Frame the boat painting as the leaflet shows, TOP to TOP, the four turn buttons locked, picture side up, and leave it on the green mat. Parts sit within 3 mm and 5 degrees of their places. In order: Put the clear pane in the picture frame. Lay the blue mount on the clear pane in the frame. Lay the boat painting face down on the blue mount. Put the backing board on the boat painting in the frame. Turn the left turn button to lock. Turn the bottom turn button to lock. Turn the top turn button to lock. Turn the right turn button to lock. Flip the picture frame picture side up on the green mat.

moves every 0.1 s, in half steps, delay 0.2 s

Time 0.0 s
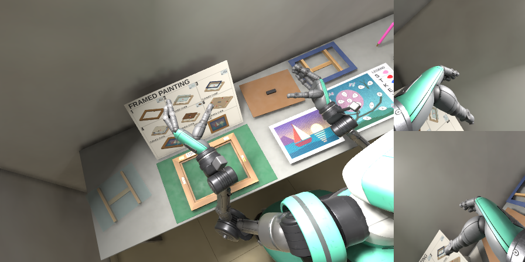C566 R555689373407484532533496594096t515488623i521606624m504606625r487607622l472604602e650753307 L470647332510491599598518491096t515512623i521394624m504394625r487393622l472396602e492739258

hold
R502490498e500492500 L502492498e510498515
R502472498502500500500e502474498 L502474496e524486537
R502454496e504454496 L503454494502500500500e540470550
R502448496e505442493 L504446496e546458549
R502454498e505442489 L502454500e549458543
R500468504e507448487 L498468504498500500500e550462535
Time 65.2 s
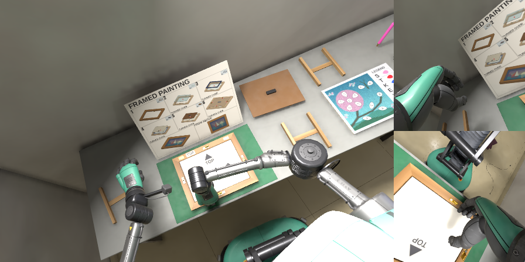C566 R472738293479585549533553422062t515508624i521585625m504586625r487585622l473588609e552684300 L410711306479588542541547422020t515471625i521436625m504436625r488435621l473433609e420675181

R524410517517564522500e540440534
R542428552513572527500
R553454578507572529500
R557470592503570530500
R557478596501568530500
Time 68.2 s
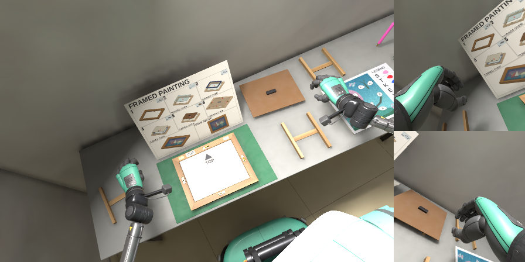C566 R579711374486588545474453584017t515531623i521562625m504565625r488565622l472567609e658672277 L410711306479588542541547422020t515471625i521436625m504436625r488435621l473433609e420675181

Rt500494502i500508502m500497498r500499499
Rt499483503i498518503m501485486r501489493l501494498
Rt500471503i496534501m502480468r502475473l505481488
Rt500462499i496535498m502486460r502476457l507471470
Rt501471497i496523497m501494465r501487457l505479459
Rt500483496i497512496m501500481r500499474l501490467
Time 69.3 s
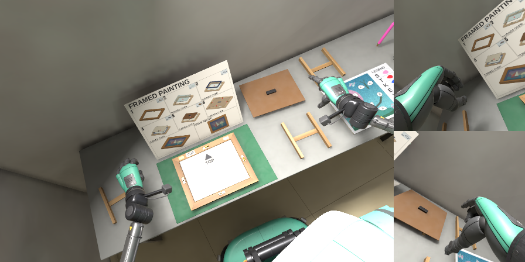C566 R579711374486588545474453584071t515488623i515606623m506543575r490540568l479539561e658672277 L410711306479588542541547422020t515471625i521436625m504436625r488435621l473433609e420675181

R487510514492500503500t500511501i500488502l500500499
R470524534481498506500t500515501
R455536549471498511500t500512501i500488500
R452538554469496512500t500508500i500488491e449536562
R452538552469496512500t500503499i500488487
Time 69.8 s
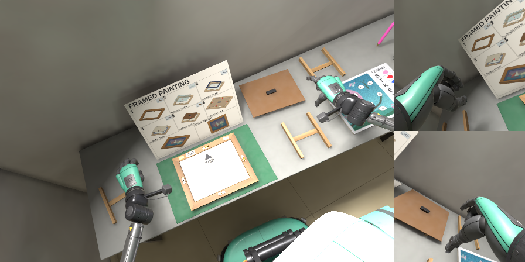C566 R575714378483591537474460588056t515498624i515595625m506543574r490540566l479539560e653678284 L410711306479588542541547422020t515471625i521436625m504436625r488435621l473433609e420675181

R453534550469496512500i501489483
R453538550467496514500t500504494i501490489
R452538552469496514500t501510488i502490495
R452540554469498512500t501511483i501497499
R454538554469498512500t501510486i501495500
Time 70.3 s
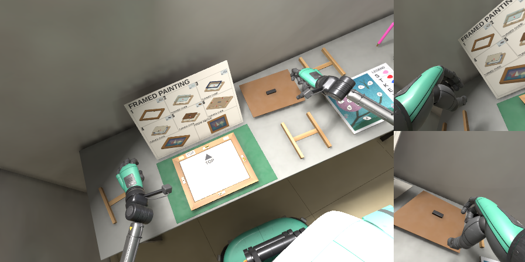C566 R562724390471595508474484595038t515506622i516576608m506543574r490540566l478539560e636686300 L410711306479588542541547422020t515471625i521436625m504436625r488435621l473433609e420675181

R464528538477498509500t500509492i500497500
R484514518t500506499i500499500
Rt500504499i501494498m500500499r500501499l500500499
Rt500500499i500499500m500501500r500501500l501500500
Rt501502499m500501500
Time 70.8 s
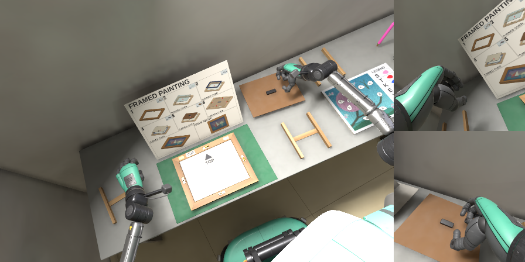C566 R553732399465593489472501596021t516521607i517570608m506543574r490540566l478539560e620689307 L409712306479588542541547422020t515471625i521436625m504436625r488435621l473433609e420675181

R500500500t500501500i499501501m500500501
R496506500t500506499i500495498m500499498r500500498l500500498
R478532500502500500500t499500500i500500499m500499500r500499500l500499500
R462558502502498500500t500501500i500502500l500499500
R460570501r500500501l500500501
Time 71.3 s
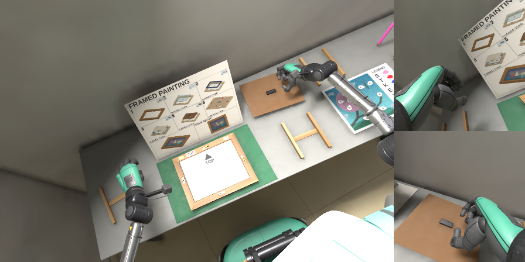C566 R553732399465593490473500596015t517525606i517566607m506543573r490540565l479539559e619690307 L410711306479588542541547422020t515471625i521436625m504436625r488435621l473433609e420675181

R470562503
R484548502502500500500e482514502
R496534500e492508501
R502518500e498504498
hold
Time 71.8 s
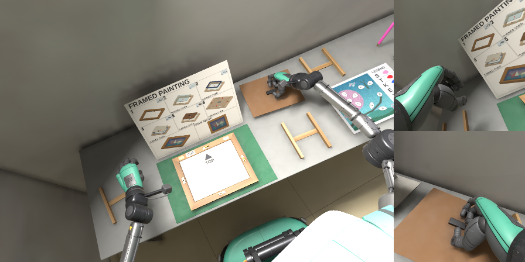C566 R545748399465593490471499596016t517525606i517570607m506543574r490540566l478539560e613695308 L410711306479588542541547422020t515471625i521436625m504436625r488435621l473433609e420675181

hold
Rt500502501i500497500
Rt500504501i500496500
Ri500496501
Ri501496501
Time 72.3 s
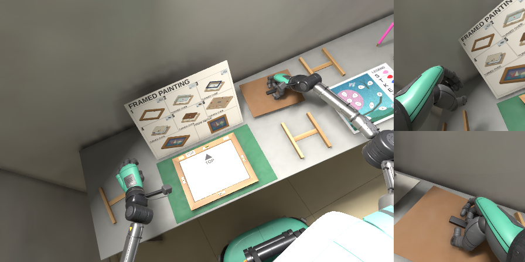C566 R545748399465593491472499596015t517525605i517568607m506543574r490540566l478539560e612695308 L410711306479588542541547422020t515471625i521436625m504436625r488435621l473433609e420675181

Rt500503501i501495501
Ri501495500
Rt499503501i500495500
Rt499503500i500495500
Rt499503500i500495500
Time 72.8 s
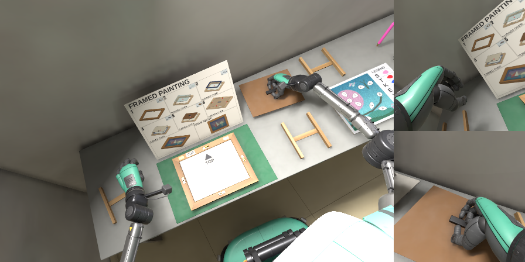C566 R545748399465593491472499596008t518529606i518562608m506543574r490540566l478539560e612695308 L410711306479588542541547422020t515471625i521436625m504436625r488435621l473433609e420675181

Rt499503500i500499500
Rt500501499i501498498
Rt500505498i501495497m500500497r500500498l501500498
Rt501508496i502491495r500500497
Rm500500497l501500497
Rt500508497i501490496m500500497r500500497
Rm500500497r500500497l501500497
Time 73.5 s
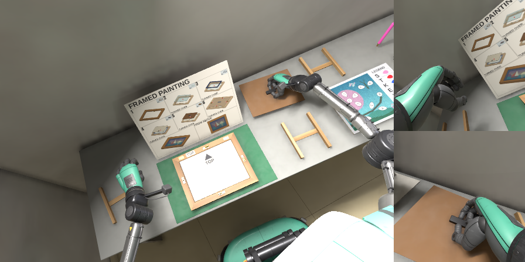C566 R545748399465593491472499596004t519532606i519559607m506543572r490540564l479539558e612695308 L410711306479588542541547422020t515471625i521436625m504436625r488435621l473433609e420675181

Rm500500497
Ri502490495m500500497r500500497l500500498
Rm500500497l500500498
hold
Rm500500497r500501498l500501498
R500500500
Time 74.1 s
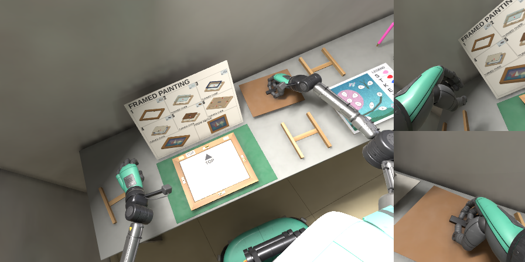C566 R545748399465593491472498596003t518532606i518559608m506543566r490540559l479539554e612695308 L410711306479588542541547422020t515471625i521436625m504436625r488435621l473433609e420675181

R500478500
R500450500m500501499r500501499l500501499
R500416500t500507496r500501499
R503406490t500506497i501492496l500501499
R514424462t500507496i502491495m500501499r499501499l500501499
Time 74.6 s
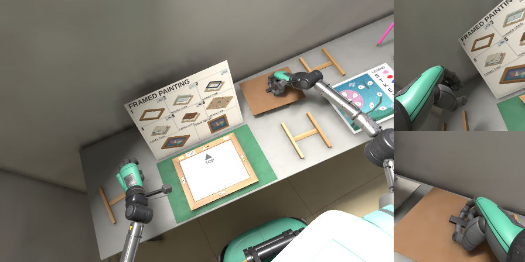C566 R545740399465593491472499596004t518533606i518559608m506544563r490541557l478541552e614692309 L410711306479588542541547422020t515471625i521436625m504436625r488435621l473433609e420675181

R527454433t500508496i502490494e581480473
R536482413r500501499e594484459
R540494407r500501499e591484451
R539500403
R536500409
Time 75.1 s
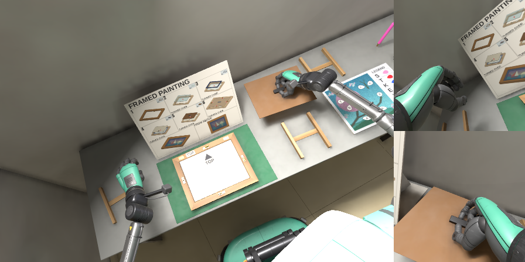C566 R552728383465593492472498596004t518533606i518559608m506545562r490542556l478542551e633687301 L410711306479588542541547422020t515471625i521436625m504436625r488435621l473433609e420675181

R522500443
R508500479
R500502498
R500502500
B499501500
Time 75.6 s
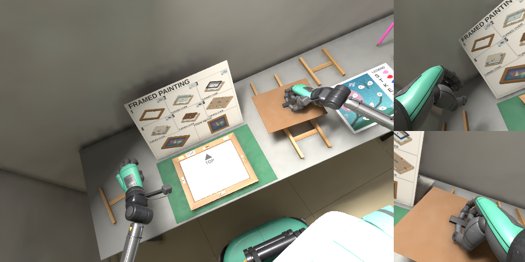C566 R556728371465593491472498596004t518533606i518559608m506545562r490543556l478542551e643684294 L410711306479588542541547422020t515471625i521436625m504436625r488435621l473433609e420675181

B494504500
B486511500
B476519500
B467526500
B460530499
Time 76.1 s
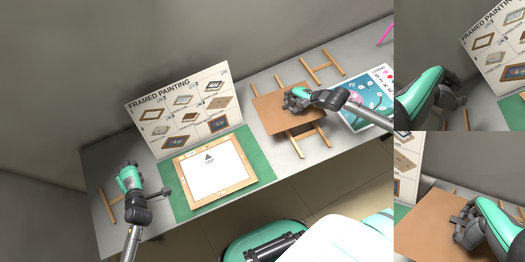C566 R555729366465593490472499596004t518533606i518559608m506545562r490543556l478542551e641684288 L408712301479588542541547421020t515471625i521436625m504436625r488435621l473433609e418675175

B457533499
B457533499
B459532500
B463528500
B469524500
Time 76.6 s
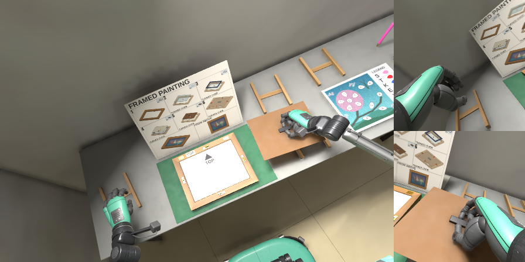C566 R548728339465593491472499596004t518533606i518559608m506545562r490543556l478542551e634684262 L401711274479588542540547422020t515471625i521436625m504436625r488435621l473433609e411675150

B478517500
B487510500
hold
hold
hold
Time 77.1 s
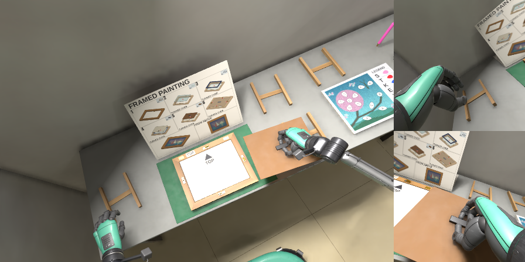C566 R544728326465593491472498596004t518533606i518559608m506545562r490543556l478542551e631684249 L397711261479588542540547422020t515471625i521436625m504436625r488435621l473433609e408675137

hold
hold
R462504482500498500500
R424516468498494500500
R401522461498492500500
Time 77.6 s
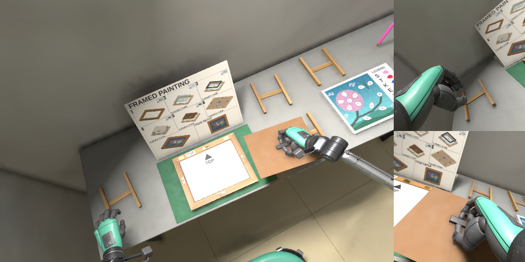C566 R543729326465593491472499596004t518533606i518559608m506545562r490543556l478542551e630684250 L398711262479588542540547422020t515471625i521436625m504436625r488435621l473433609e408675138

R403518461500494500500
R403516459500494502500
R405516458500494502500e447522528
R405518460498494500500
R405518462500494500500
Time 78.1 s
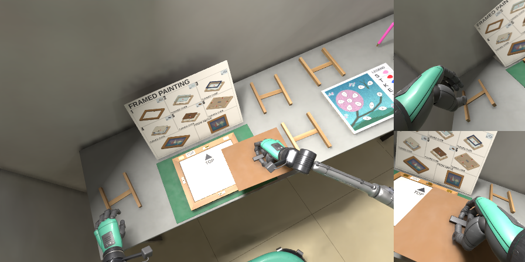C566 R518734316465593488466500594004t518533606i518559608m506545562r490543556l478542551e618691257 L398711262479588542540547422020t515471625i521436625m504436625r488435621l473433609e408675138

R403518461500492500500
R411516462500494502500
R443510474498496502500
R479504490
hold
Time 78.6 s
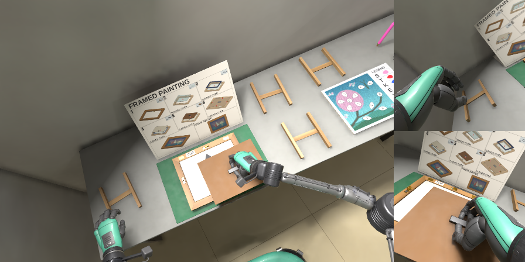C566 R496739307465593485461500592004t518533606i518559608m506545562r490543556l478542551e603697262 L397711262479588542540547422020t515471625i521436625m504436625r488435621l473433609e408675138

hold
hold
hold
Lt504498500i500496501m500499500
Lt528486496i501477501m500488503r499495502
Lt546468484i503447492m499455503r498472503l497491500
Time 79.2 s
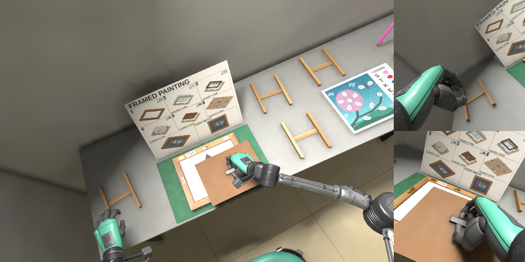C566 R495739307465592485461500592004t518533606i518559608m506545562r490543556l478542551e603698262 L398711262479588542540547422020t516471625i521435625m504436625r488435621l473433609e408675138

Lt546451468i505434478m500427488r496443494l491470495
Lt522443457i504449476m501431479r496432479l489457486
Lt498453461r497452478l490456477
Lt488472477i501491492r499477484l496475483
Lt491489491i499500501m500498498l499490492
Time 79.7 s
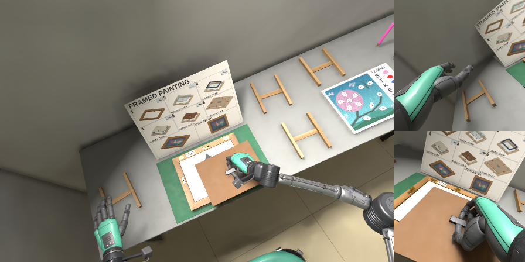C566 R495739307465592485461500592004t518533606i518559608m506545562r490543556l478542551e603698262 L398711262479588542540547422034t568409583i526364604m504356611r483365608l462391598e408675138

Lt497506505i494522516m499521512r500508506l501500500
Lt494522513i490555526m499568514r502546518l502518512
Lt483537513i493578520m501596482r505588500l510561509
Lt470546502i497569506m502579455r507587462l515576482
Lt470539495i500542497m503539452r505554446l513559460
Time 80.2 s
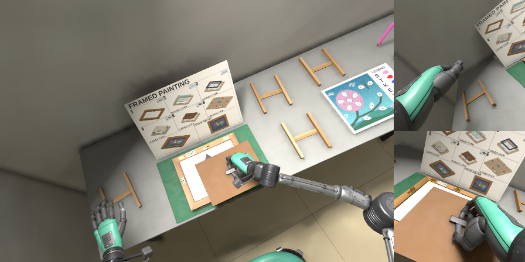C566 R495739307465592485461500592004t518533606i518559608m506545562r490543556l478542551e603698262 L398711262479588542540547422000t551417587i517409628m503418622r485406620l464403602e408675138

Lt481522493i501516497l509524464
Lt491508496i500504499l504503484
Lt498502498i501504499m500500498l501500494
R483498506500500496500 L513506511500506498500t498502499i500502500
R453496515494502487500e434488522 L536520530498514496500i500502499l500500497
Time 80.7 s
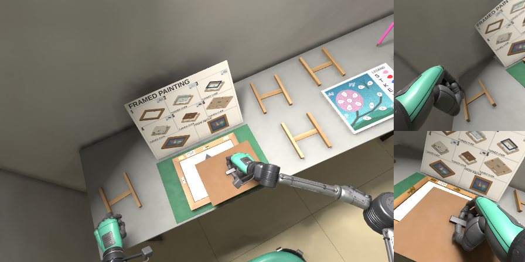C566 R495739307465592485461500592004t518533606i518559608m506545562r490543556l478542551e603698262 L398711262479588542540547422000t523453581i517450625m506457575r490460567l478462563e408675138

R430496520492502483500e400482525 L554530546498522496500t498502499
R424500521492502481500e394482520 L558534552497524494500l500500499
R441508513494500487500 L558532552497524494500t499500500
R466516504497500492500 L562532549495524494500
R484516500 L562528551497524494500i500498501
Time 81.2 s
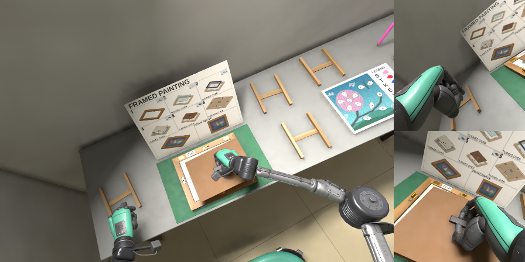C566 R481740311477595479462511592004t518533606i518559608m506545562r490543556l478542551e582695267 L410719273490590542528543414000t521456580i518454624m506456574r490460567l478462560e408687147

R483510496 L562532549497524494500
R483508496500500504500 L562534549497524494500
R492512497499500510500 L560532552497526494500
R502516502498500514500 L560532552497526494500
R505516506498500516500 L560532552498524496500
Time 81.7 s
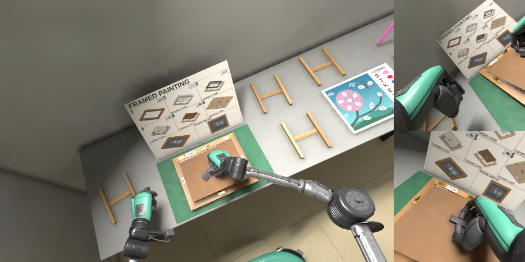C566 R477743311475595479462511592004t518533607i518559608m506545562r490543556l478542551e578696266 L426727286504591540511540409000t521456580i518453624m506456574r490460567l478462560e411697161

R501512512499500512500 L560532550497524494500
R498508516503500508500 L560532552497524494500
R496506515507500505500 L547524541498518496500e518506548
R499508508511500505500 L524512519500510498500
R502508502511500505500 L504500504
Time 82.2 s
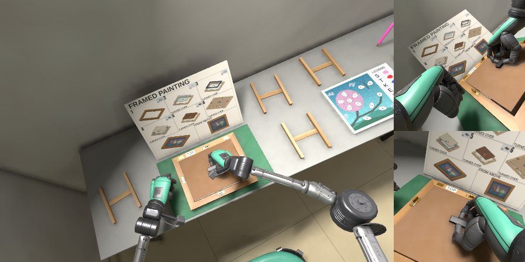C566 R477746313466592480461506592004t518532607i518559608m506545562r490543556l478542551e581699265 L442735298515592536493537407000t521456580i518452624m506456574r490460567l478462560e416702176

R502506496511500505500
R502504496508500503500
hold
hold
R500516500t501510495i503488493m500500501 L489520511500502500500
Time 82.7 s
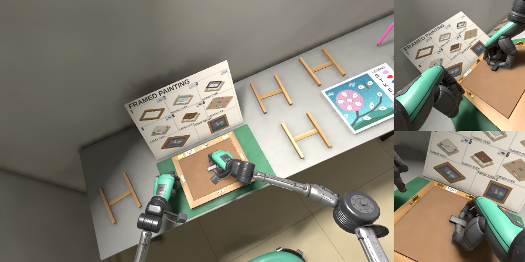C566 R477747314464592487461497592004t518533606i518559608m506545562r490543556l478542551e583701264 L442735299516592536492538408000t521456580i518452624m506456574r490460567l478462560e416702176

R502528500t502515491i504483489r500500501 L480538520
R502540498t501516491i503482488 L486542518500502500500
R500548498r500501500 L497534510
R502550500t501517492i503482489 L507524509
R504550500498502496500 L514516515
